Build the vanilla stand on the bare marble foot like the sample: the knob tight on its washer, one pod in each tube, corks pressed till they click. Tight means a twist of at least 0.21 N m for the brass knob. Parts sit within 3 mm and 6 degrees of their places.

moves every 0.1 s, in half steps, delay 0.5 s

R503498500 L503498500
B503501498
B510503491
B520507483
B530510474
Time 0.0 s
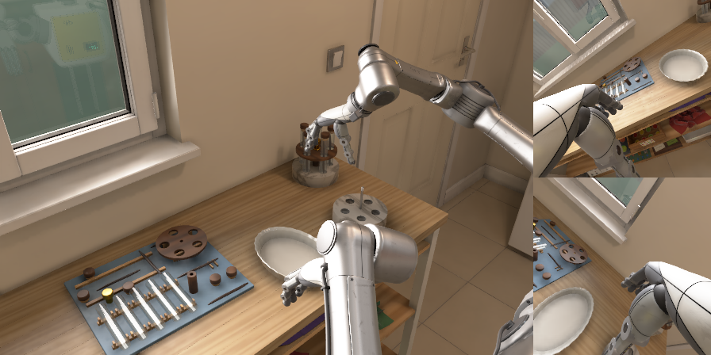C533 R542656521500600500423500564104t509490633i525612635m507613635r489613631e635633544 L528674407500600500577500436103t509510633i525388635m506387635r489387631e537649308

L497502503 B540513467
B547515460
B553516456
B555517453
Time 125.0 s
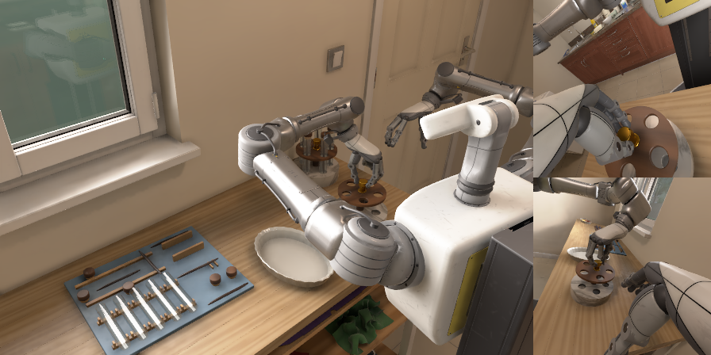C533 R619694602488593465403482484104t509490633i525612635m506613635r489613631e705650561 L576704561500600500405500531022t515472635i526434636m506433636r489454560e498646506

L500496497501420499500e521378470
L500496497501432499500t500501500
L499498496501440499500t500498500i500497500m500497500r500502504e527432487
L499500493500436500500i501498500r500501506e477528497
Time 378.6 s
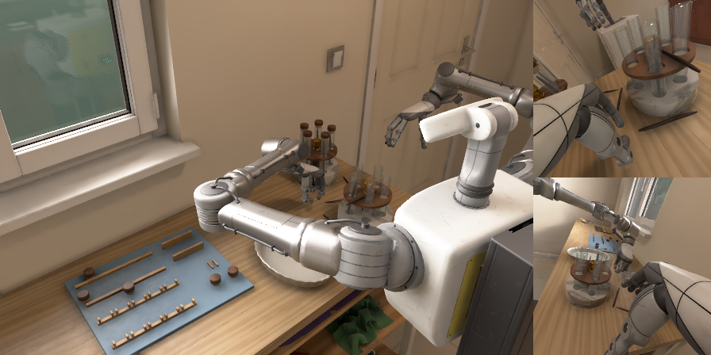C533 R619694602488593465403482484104t509490633i525612635m506613635r489613631e705651561 L540726568513598484422500437006t517466622i518433623m507453580r489457572e473671484

L538514481473512482500
L549522476467516476500
L535526481476512482500
L515522490
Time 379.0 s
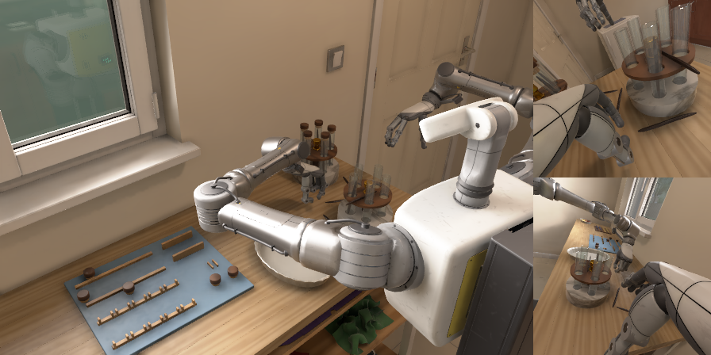C533 R618694602488593465403482484104t509490633i525612635m506613635r489613631e705651561 L541726568514597482422500438006t517466622i518433623m507453580r489457572e474671485

L501514496
L499504496
hold
hold
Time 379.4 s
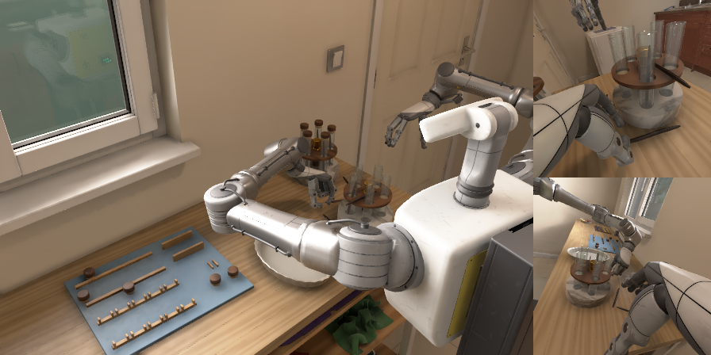C533 R619695602488593465403482484104t509490633i525612635m506613635r489613631e705651561 L550731564525589462416500445006t517466622i518433623m507453580r489457572e480678490

hold
hold
L500504497
L500514497
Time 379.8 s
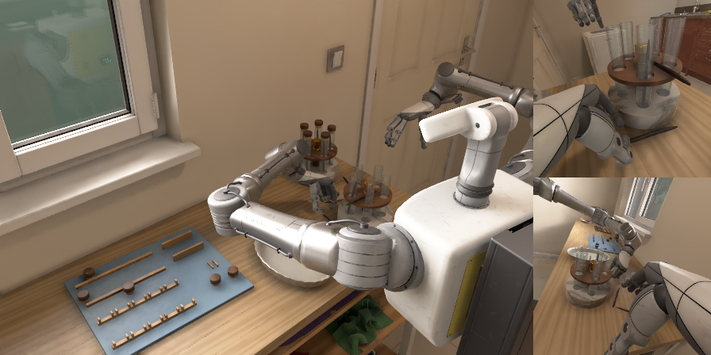C533 R618694602488593465403482484104t509490633i525612635m506613635r489613631e705651561 L550732563525589462416500445006t517466622i518433623m507453580r489457572e481679491

L499528499e509508506
L499534499e510516504
L499530499e510518504
L500522497
hold
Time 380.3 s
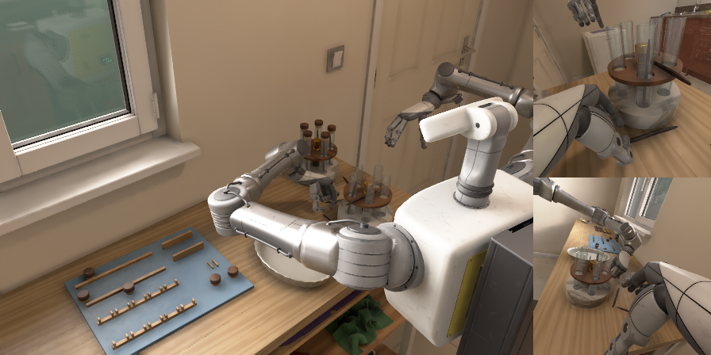C533 R618694602488593465403482484104t509490633i525612635m506613635r489613631e705651561 L550733563525589462416500445006t517466622i518433623m507453580r489457572e481680491

hold
hold
Lt500499501i500501501
Lt500496501i500504501
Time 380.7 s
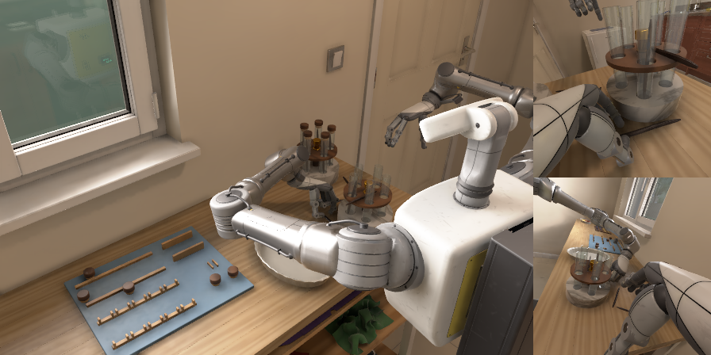C533 R618695602488593465403482484104t509490633i525612635m506613635r489613631e705651561 L549740564525589462416500445006t517466622i518433623m507453580r489457572e482683491

hold
Lt501495500i501505500
Lt501495500i501505500
Lt501495500i501505500
Lt501495500i500505500
Lt500498499i500502499
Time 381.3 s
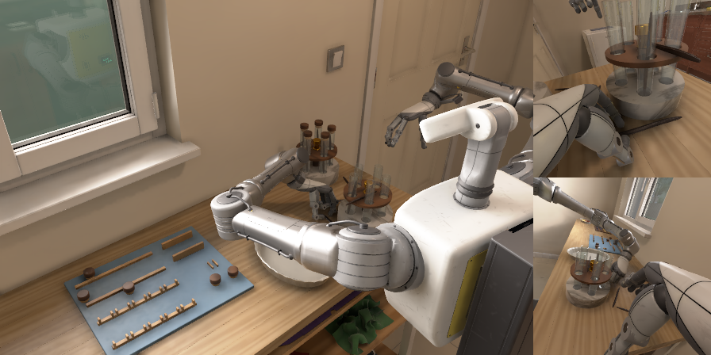C533 R619694602488593465403482484104t509490633i525612635m506613635r489613631e705651561 L550740564525589462416500445002t517463623i519436624m507453580r489457572e482683491

Lt500496498i500504497m500500498r500500497
Li501504497m500500496
Lt501494498i501505498r500500497
Lt500494498m500500497r500500497
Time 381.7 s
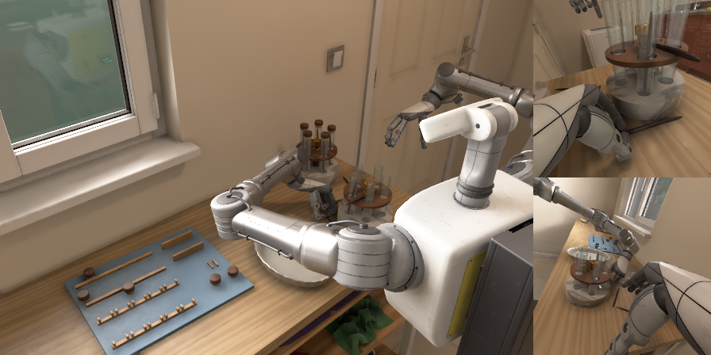C533 R618694602488593465403482484104t509490633i525612635m506613635r489613631e705651561 L550740564525589462416500445000t518459623i520440624m507453580r489457572e482683491

Lt500495498m500500497r500500497
hold
Lm500500497r500500497
Lm500500497
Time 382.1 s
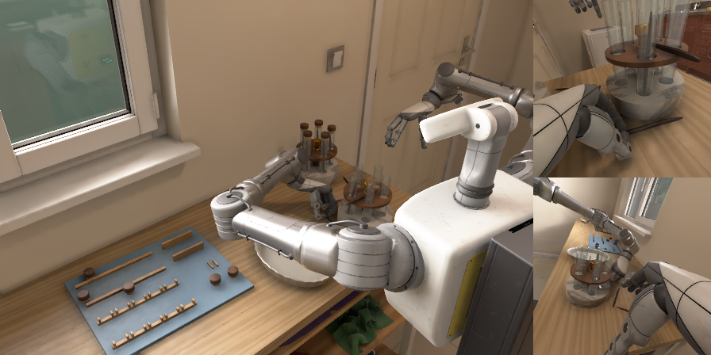C533 R618694602488593465403482484104t509490633i525612635m506613635r489613631e705651561 L550740564525589462416500445000t518459622i519440623m507453576r489457569e482683491

hold
Lt500494498m500499498r500499498
L499496496
L497494497
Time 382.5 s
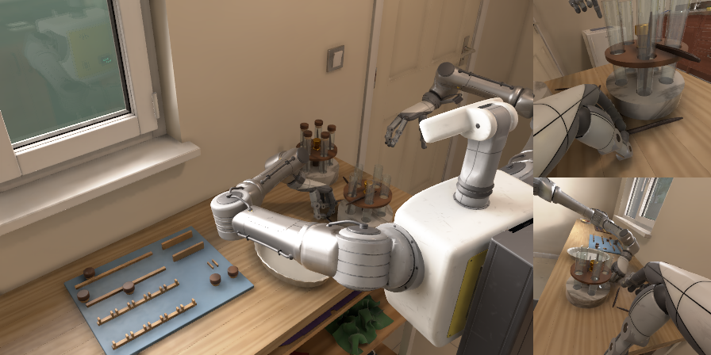C533 R618694602488593465403482484104t509490633i525612635m506613635r489613631e705651561 L550740564525589462416500445000t518459622i519441624m507453573r490457566e482683491

L496488499t500495498r500498499
L493482501t500497499i500503498m500500501r500499501
L483476509t500497499m500500502
L473476513t500497499r500501502
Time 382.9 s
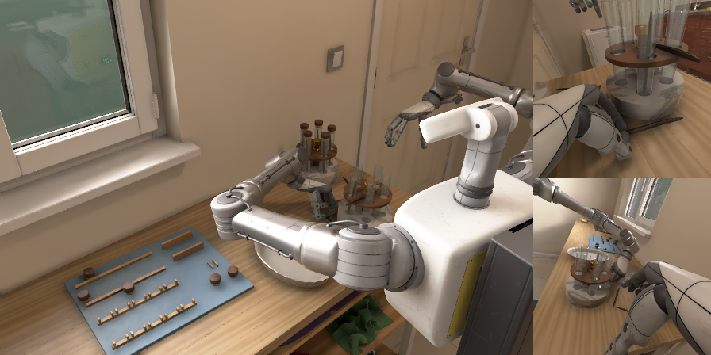C533 R619694602488593465403482484104t509490633i525612635m506613635r489613631e705651561 L550740564525589462416500445000t518459622i519441624m507452570r489456563e482683491

L468476516t500497499m500501502r500501502
L469476517
L469474517
L468476516
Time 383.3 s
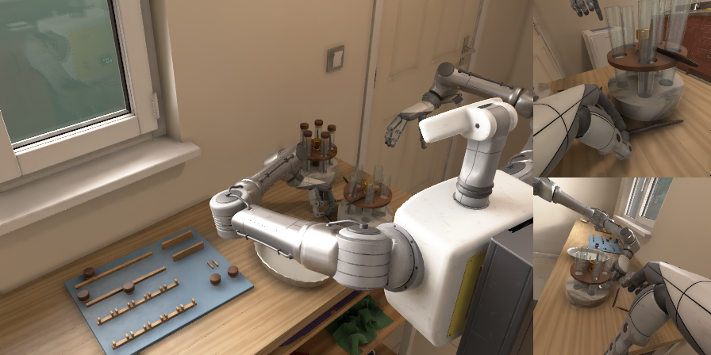C533 R618694602488593465403482484104t509490633i525612635m506613635r489613631e705651561 L548737565525589462416500445000t518458622i519440624m507452571r489455563e482681491

L468476516
L472478514
L479482510
L486488506
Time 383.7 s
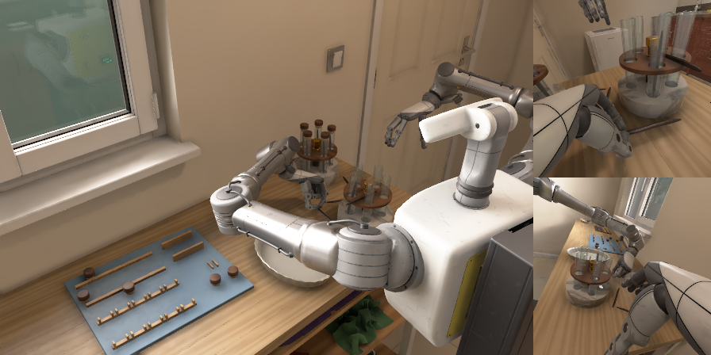C533 R618694602488593465403482484104t509490633i525612635m506613635r489613631e705651561 L541732569525589462416500445000t518458622i519440624m507453573r490456565e483679493

L492494500
hold
hold
hold
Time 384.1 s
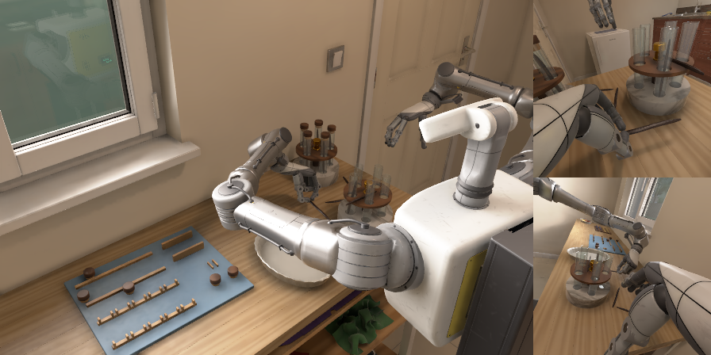C533 R618695602488593465403482484104t509490633i525612635m506613635r489613631e705651561 L536728572525589462416500445000t518458622i519440624m507453573r490456565e484676494

L500480497e503482506
L500454497
L500412497
L500384497
L500360497e500426508
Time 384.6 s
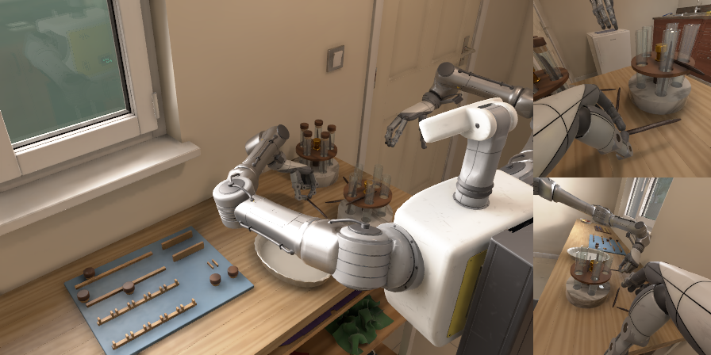C533 R618694602488593465403482484104t509490633i525612635m506613635r489613631e705651561 L535728573525589462416500445000t518458622i519440624m507453573r490456565e484676495

L503354494501500501500e501420507
L517354486506494511500e494412494
L532362476510488521500e489406480
L549384464517480531500t500496499e486398472
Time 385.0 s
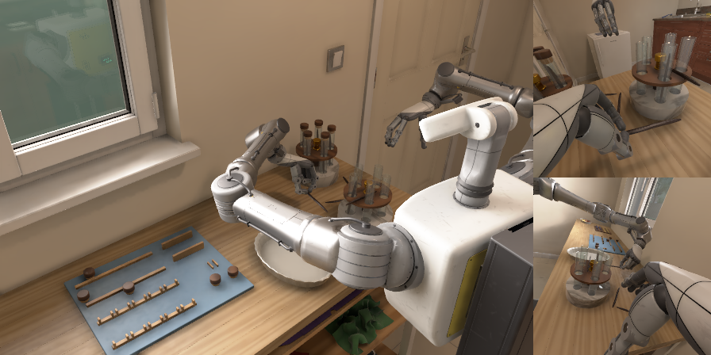C533 R618695602488593465403482484104t509490633i525612635m506613635r489613631e705651561 L535716573525589462416500445000t518458622i519440624m507453573r490456565e482667495

L562408457523474539500t500496499i501504499
L569432453524472544500t500495498r500499499
L570444454524472544500t500495498i501505498m500499499
L569452456526472542500t500494497i501506497m500499498r500499498
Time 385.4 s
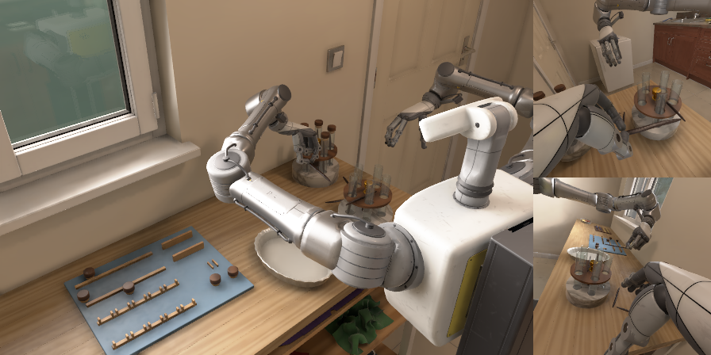C533 R618695602488593465403482484104t509490633i525612635m506613635r489613631e705651561 L537687572521591465418497443000t518458622i519440624m507453573r490456565e480649492

L569454456526474542500t500494498
L570454454526474542500t500494498m500500498
L572454456526472545500t500494498r500500499
L570456457526470545500t500494497
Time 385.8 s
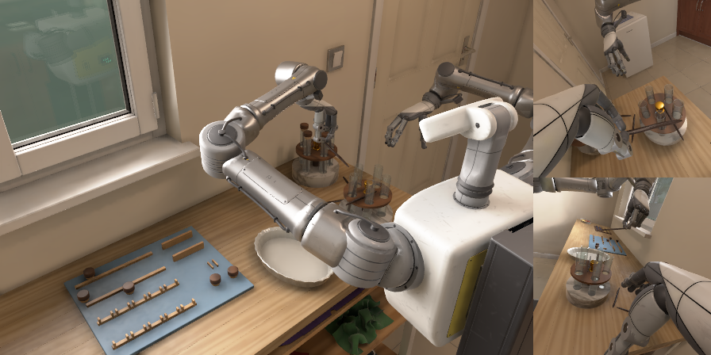C533 R619694601488593465403482484104t509490633i525612635m506613635r489613631e705651561 L548669564498598482432486428000t518458623i520440624m507453573r489455564e480627486

L569462458527472544500t500494497
L565480460526474542500t500494498
L559502463521476538500t500494498e630444522
L537530474514484525500t500494498
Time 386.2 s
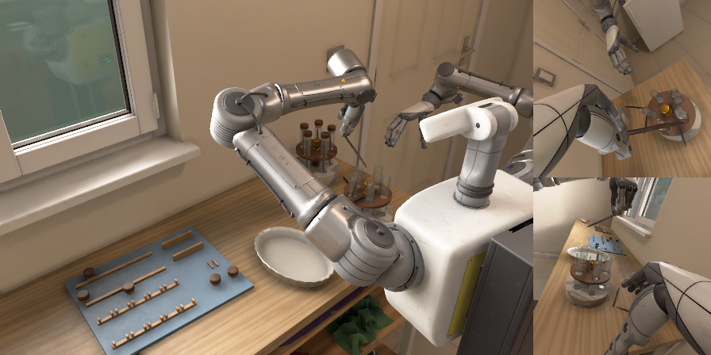C533 R618694602488593465403482484104t509490633i525612635m506613635r489613631e705651561 L561660556470595497452482414000t518458623i519440624m507452570r489454563e493607486

L514548489506492511500t500494498
L499546496t500494498
L496530499t500494498
L499512496t499496498i500504498
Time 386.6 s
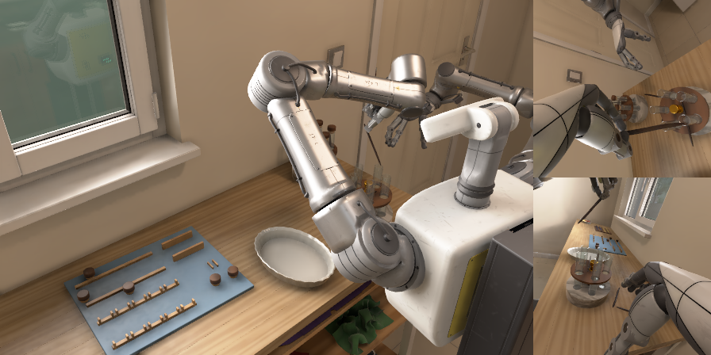C533 R619694602488593465403482484104t509490633i525612635m506613635r489613631e705651561 L576654548440580505478489403000t518458623i520440624m507452570r489454562e518592490

Lt499497498m499500502r500500501
Lt499496498r500501502
Lt499496498m500500503
L497500497t499496499r500501502
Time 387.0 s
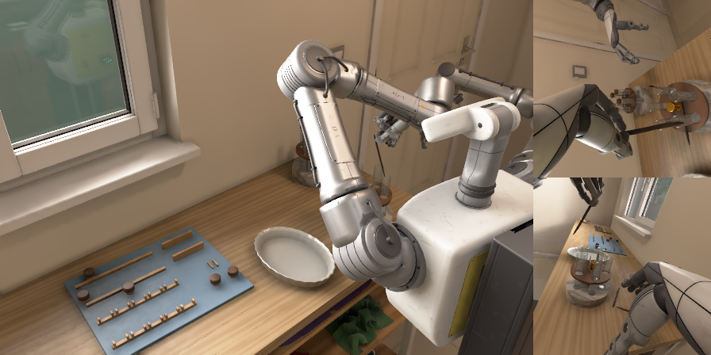C533 R618695602488593465403482484104t509490633i525612635m506613635r489613631e705651562 L577662547436576505482491402000t518458623i520440624m507452570r489454562e523593494

Lt499496499e493520513
Lt499496499e487536524
Lt499496498e485546530
L500500497504500504500t499496498
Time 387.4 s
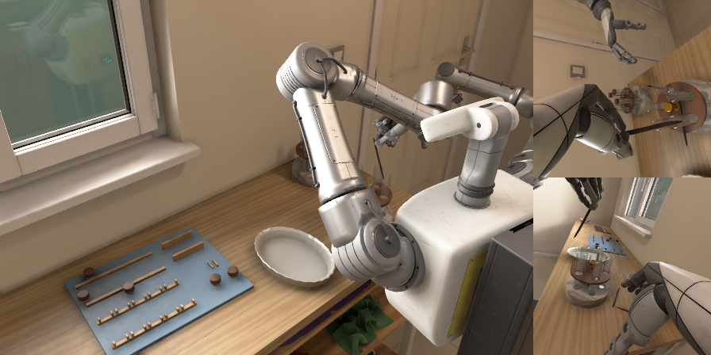C533 R619694602488593465403482484104t509490633i525612635m506613635r489613631e705651561 L578663547436576505482491402000t518458622i519440624m507452571r490455563e524593494

L504504496510500513500t499496498
L507506493521500524500t499496498e557478502
L511512491529500534500t499496498e593454491
L510518490530500535500t499496499e609450484
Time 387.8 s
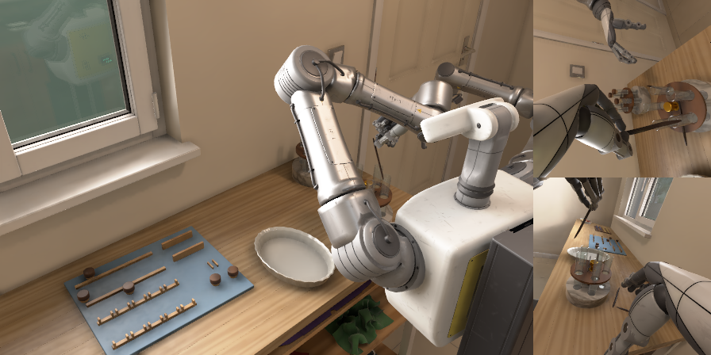C533 R618694602488593465403482484104t509490633i525612635m506613635r489613631e705651561 L577663547436576505482491402000t518458623i519440624m507452573r490456565e521599497

L507524493526500531500t499496499e605464488
L501534496516500518500t499496499e564504512
L497548497507500507500t499496498e519542538
L496564499t499496498e493572555
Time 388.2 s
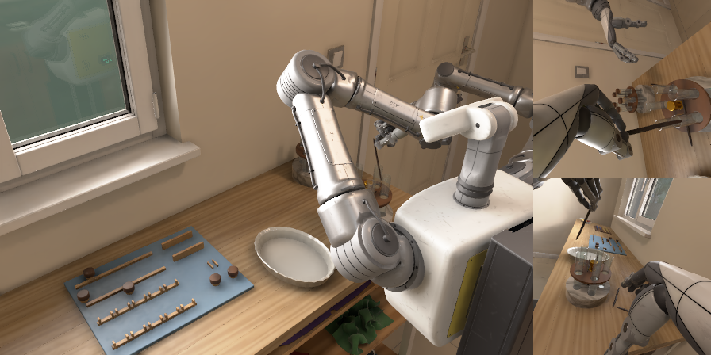C533 R618694602488593465403482484104t509490633i525612635m506613635r489613631e705651561 L578664547425565514483500402000t518458622i519440624m507452573r490456565e531595498

L496572499t499496498e492582557
L500576497t499496499e496582552
L501572496t499496499e499578544
L501556496t499496499e499564533
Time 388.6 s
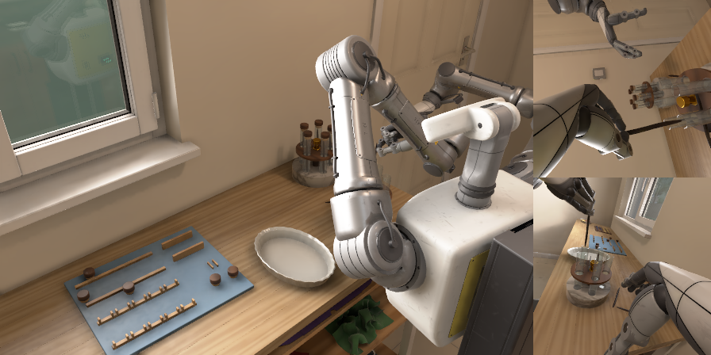C533 R619694601488593465403482484104t509490633i525612635m506613635r489613631e705651562 L579671546416551521482510402000t518458623i519440624m507452573r490456565e545594499

L499538496t499496498e495548523
L497518497t499496498e496528513
L497506497t499496498e497512506
Lt499496498e499504501
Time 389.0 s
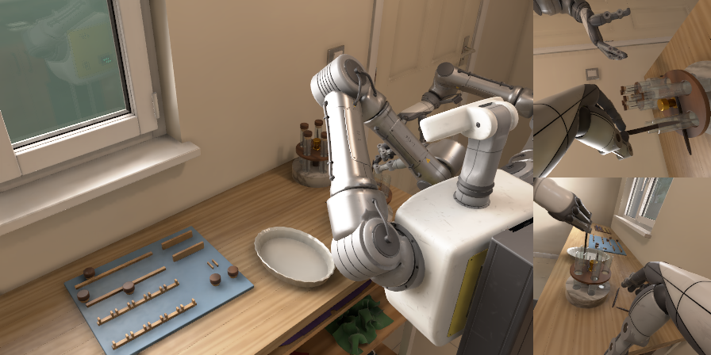C533 R618695602488593465403482484104t509490633i525612635m506613635r489613631e705651561 L579684547417551521482510402000t518458623i519440624m507452573r490456565e544610509

Lt499496499
Lt499497499
Lt499499499i500501499
Lt500500499i500499500
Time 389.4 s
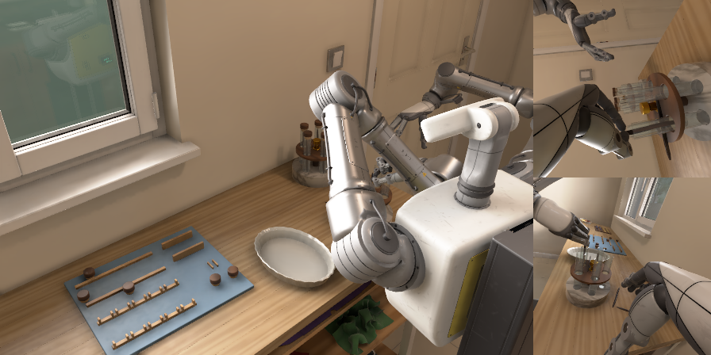C533 R618694602488593465403482484104t509490633i525612635m506613635r489613631e705651561 L578692547417551521482510402000t518458623i519440624m507452573r490456565e543616512

Lt500501500
Li500499500
Lt500503500i500497500m500500502r500500502
Lt499505500i499495500r500501504
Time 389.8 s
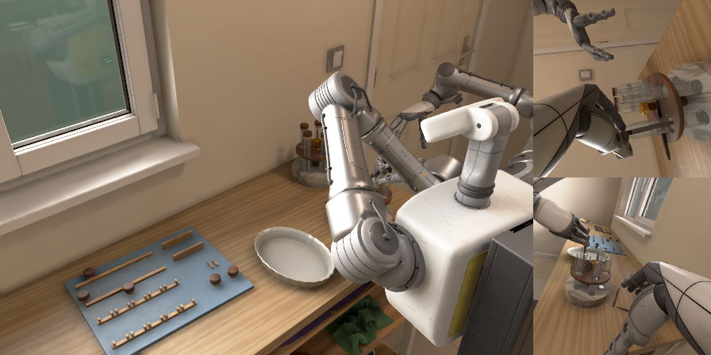C533 R619694602488593465403482484104t509490633i525612635m506613635r489613631e705651561 L579692547417551521482510402000t518458623i519441624m507452573r490456565e543616512

Lm500500502r500501505
Lm500500502
Lm499500502r500500502
Lm499500502r500500501
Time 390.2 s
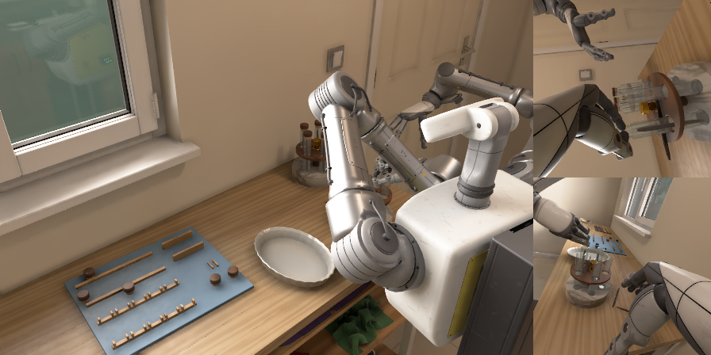C533 R618694602488593465403482484104t509490633i525612635m506613635r489613631e705651561 L578692547417551521482510402000t518459622i519439624m507452573r490456565e543616512

Lm500500502
Lm500500502r500500501
Lm500500502
Lm500500502
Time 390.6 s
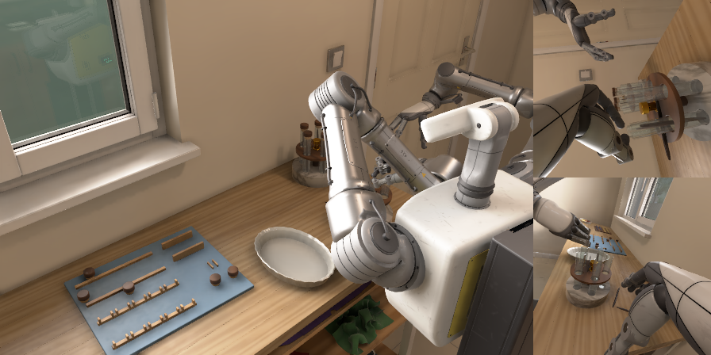C533 R618694602488593465403482484104t509490633i525612635m506613635r489613631e705651561 L578692547417551521482510402004t517464622i518435624m507452576r490457570e543616512

Lt500501500m500500502
L499484496500498497500t500502500i500499500e503480491
L496468496501496493500e504454479
L490460496504488482500e494438469
L482466496505480466500e481436462
L477478497507472456500e469446463
L475488497508470452500e449474475
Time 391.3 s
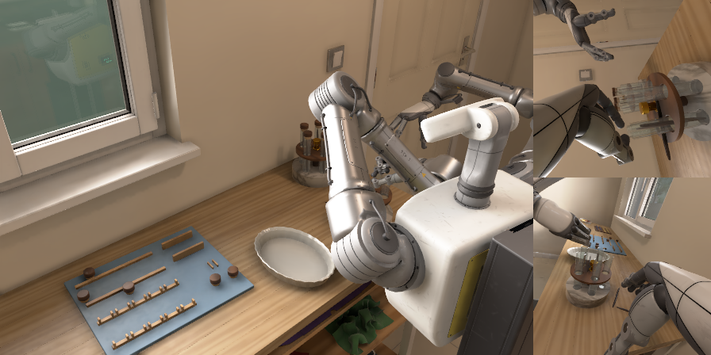C533 R618695602488593465403482484104t509490633i525612635m506613635r489613631e705651561 L578691547417551520482510402005t517465622i518434624m507453580r490457571e543615512

L473496496508470452500e431500488
L472500495508470452500
L472500495508470452500
L473500493508470452500
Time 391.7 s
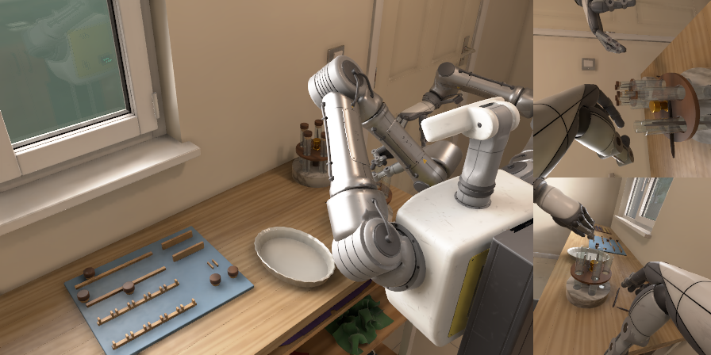C533 R619694601488593465403482484104t509490633i525612635m506613635r489613631e705651561 L575685546429570511501516401006t517466622i518433624m507453580r490457571e540602504

L473502493510470453500
L472502492510472453500
L470508493507472453500
L470514493507472453500
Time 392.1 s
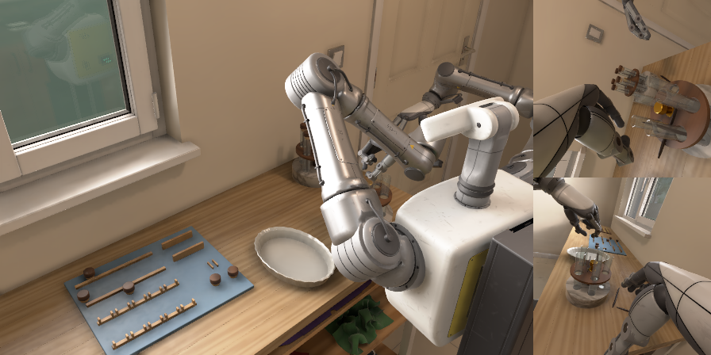C533 R618695602488593465403482484104t509490633i525612635m506613635r489613631e705651561 L571686546456590503528517405006t517466622i518433624m507453580r490457571e525603502

L476532493507474459500e426564489
L480550492505478466500e438576498
L489562494504486479500e463570509
L494560497
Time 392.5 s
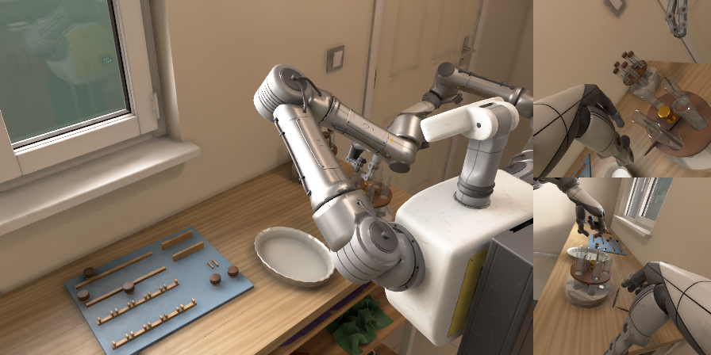C533 R619694602488593465403482484104t509490633i525612635m506613635r489613631e705651561 L567687545484599503548510413006t517466622i518433624m507453580r490457571e507609498

L500546497
L500532497
L499516496
hold
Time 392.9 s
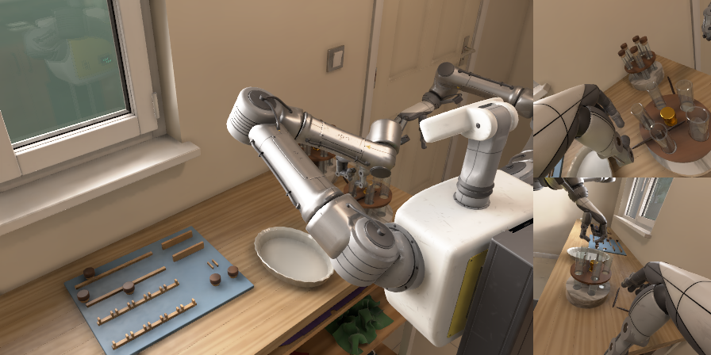C533 R618694602488593465403482484104t509490633i525612635m506613635r489613631e705651561 L564698544508599506563500422006t517466622i518433624m507453580r490457571e494622496

hold
hold
L500482497
L500462497
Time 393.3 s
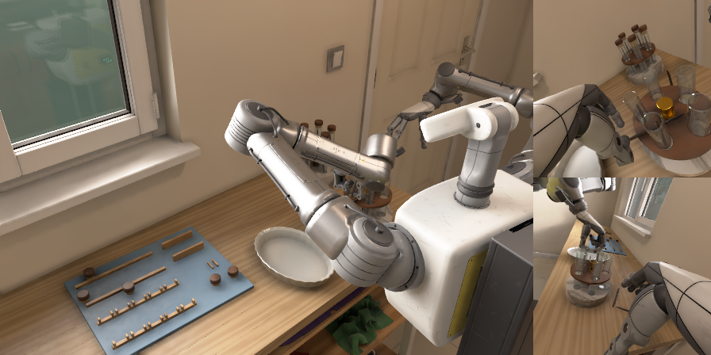C533 R619695602488593465403482484104t509490633i525612635m506613635r489613631e705651561 L564704544508600506563500422006t517466622i518433624m507453580r490457571e494627499

L501430499
L504404501e505434472
L516392513e518428476
L533394524e535436490
